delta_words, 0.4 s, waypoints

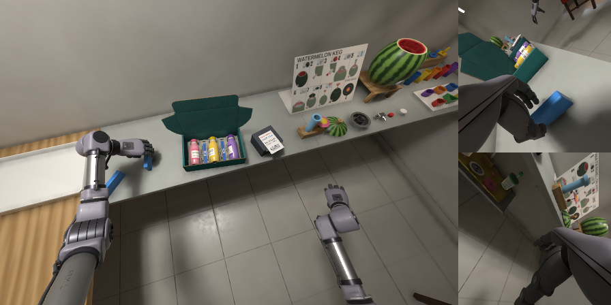R 490 803 133, 49 87 -5, 2 4 100, 96, tips 15 -12 123, 26 105 124, 5 106 125, -16 106 122, -40 102 103. L -413 722 337, -4 97 23, -98 0 -19, 40, tips 15 -20 124, 23 -74 125, 5 -75 125, -13 -74 122, -34 -74 109. Base. Camera 1543, 0 90 44, 100 0 0

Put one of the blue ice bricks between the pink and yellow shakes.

R right 0t500500500r500500500 L down 13 away 1 tipaway 0 close 11t501489498i500505499m500503499r500502500l500502500 B500500500
